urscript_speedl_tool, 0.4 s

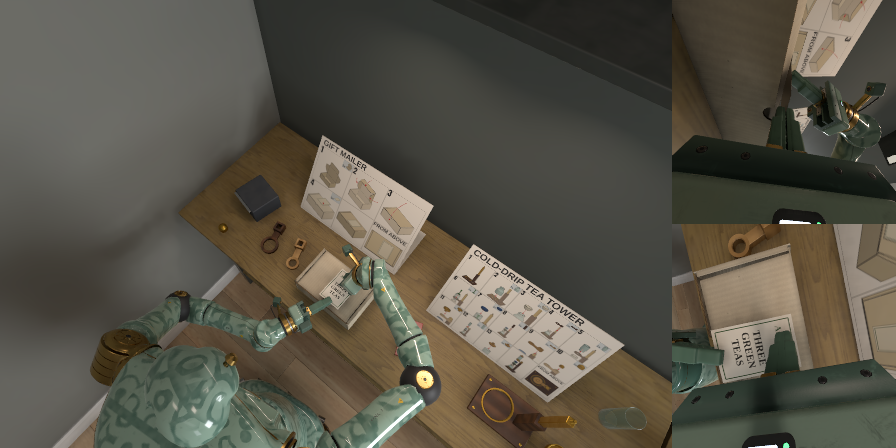R 2 1188 412, -33 90 27, 64 0 77, 0. L -61 1192 336, 86 9 50, 7 -100 8, 0. Base. Camera 1280, -3 89 45, 100 3 0

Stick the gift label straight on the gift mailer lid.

speedl(in_tool([-0.001, -0.001, 0.006, 0.00, 0.00, 0.00]), a=5) # right
rq_move(255) # right
speedl(in_tool([-0.001, 0.006, -0.001, 0.00, 0.00, 0.00]), a=5) # left
rq_move(227) # left
set_base([0.000, 0.000, 0.000])
